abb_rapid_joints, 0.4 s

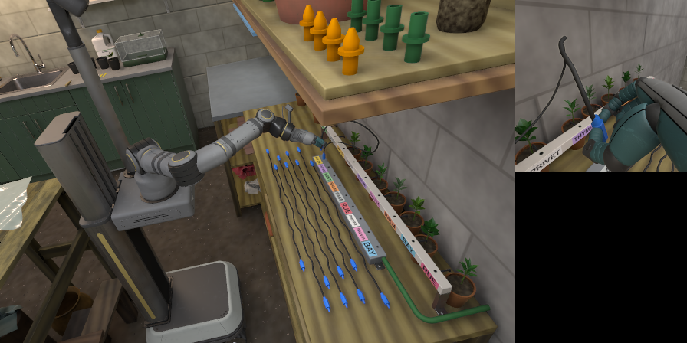R joints 58 80 93 97 38 -70 -47, 668 -92 219, 74 17 -66, 35 -92 15, 3, tips 15 28 90, 15 49 92, 5 37 53. Torso joints 574. Base. Camera 379 -966 814, 5 80 -60, 98 -16 -13
MoveAbsJ [58.4,80.1,92.7,97.1,38.2,-69.9,-46.7], vmax, fine, tool0;
g_MoveTo 2.7;
Set_thumb [14.7,28.1,90.3];
Set_index [15.3,49.3,91.9];
Set_middle [5.4,37.5,52.6];
Set_torso [574.1];
Set_base [0.0,0.0,0.0];

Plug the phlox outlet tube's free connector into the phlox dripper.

MoveAbsJ [41.2,90.3,87.9,79.1,24.2,-60.7,-30.4], vmax, fine, tool0;
g_MoveTo 0.0;
Set_thumb [16.9,46.4,78.6];
Set_index [19.3,31.0,79.0];
Set_middle [5.4,37.0,53.3];
Set_base [0.1,-0.1,0.0];
